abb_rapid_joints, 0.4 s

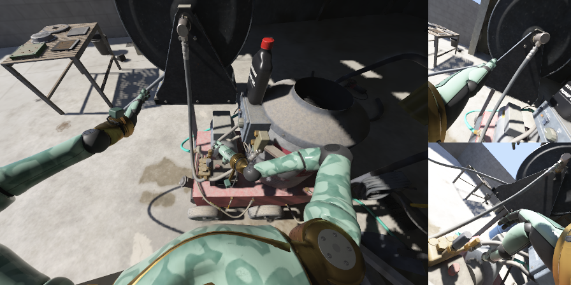R joints 85 53 56 126 -13 55 -74, 429 -120 708, 43 13 -89, 85 28 45, 67, tips 13 -1 104, 18 79 105, 3 79 105. L joints 118 48 59 103 28 12 -21, 520 63 932, 25 -91 -34, -97 -26 0, 24, tips 47 -87 62, 22 -120 81, 3 -129 86. Torso joints 519. Head -14 54. Camera 126 -18 1249, 56 -14 -82, -25 -97 0
T_ROB_R: MoveAbsJ [85.0,53.4,56.3,126.0,-12.9,55.2,-73.9], vmax, fine, tool0;
T_ROB_R: g_MoveTo 66.9;
T_ROB_R: Set_thumb [12.9,-0.6,104.3];
T_ROB_R: Set_index [18.0,78.8,105.4];
T_ROB_R: Set_middle [3.1,79.0,105.4];
T_ROB_L: MoveAbsJ [117.9,47.7,58.8,103.3,27.9,12.2,-21.0], vmax, fine, tool0;
T_ROB_L: g_MoveTo 24.4;
T_ROB_L: Set_thumb [46.9,-87.3,62.3];
T_ROB_L: Set_index [22.2,-120.0,81.4];
T_ROB_L: Set_middle [3.5,-128.7,86.0];
Set_torso [518.6];
Set_head [-14.3,54.4];

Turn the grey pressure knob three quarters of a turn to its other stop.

T_ROB_R: MoveAbsJ [82.0,54.5,56.9,128.0,-18.4,60.4,-71.1], vmax, fine, tool0;
T_ROB_R: g_MoveTo 70.2;
T_ROB_R: Set_thumb [13.0,-2.1,104.3];
T_ROB_R: Set_index [18.0,81.1,105.4];
T_ROB_R: Set_middle [3.2,80.3,105.4];
T_ROB_L: Set_thumb [48.0,-87.1,62.8];
T_ROB_L: Set_middle [3.5,-128.0,86.6];
